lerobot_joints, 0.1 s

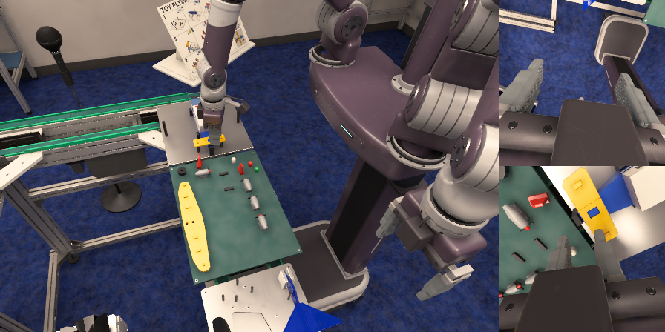R joints -2 36 30 100 -1 15 26, 414 -174 1015, 0 -1 -100, -38 -93 1, 32. L joints 48 -1 17 121 0 43 -48, 252 399 1234, 0 0 -100, 0 -100 0, 94. Torso joints 907. Base. Camera 563 522 1685, -23 -62 -75, -95 32 3
{"right_j1.pos": -2.4, "right_j2.pos": 35.8, "right_j3.pos": 29.8, "right_j4.pos": 99.9, "right_j5.pos": -1.0, "right_j6.pos": 14.6, "right_j7.pos": 25.7, "right_grip.pos": 34, "left_j1.pos": 47.7, "left_j2.pos": -1.0, "left_j3.pos": 16.7, "left_j4.pos": 121.2, "left_j5.pos": -0.1, "left_j6.pos": 43.2, "left_j7.pos": -47.6, "left_grip.pos": 100, "t1.pos": 906.6, "forward.pos": 0.0, "left.pos": 0.0, "turn_left.pos": 0.0}

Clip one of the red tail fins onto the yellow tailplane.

{"right_j1.pos": -4.6, "right_j2.pos": 35.0, "right_j3.pos": 30.5, "right_j4.pos": 100.8, "right_j5.pos": -1.0, "right_j6.pos": 13.9, "right_j7.pos": 36.8, "right_grip.pos": 31, "left_j1.pos": 47.7, "left_j2.pos": -1.1, "left_j3.pos": 16.7, "left_j4.pos": 121.2, "left_j5.pos": 0.0, "left_j6.pos": 43.2, "left_j7.pos": -47.7, "left_grip.pos": 100, "t1.pos": 906.6, "forward.pos": 0.1, "left.pos": 0.2, "turn_left.pos": 0.0}
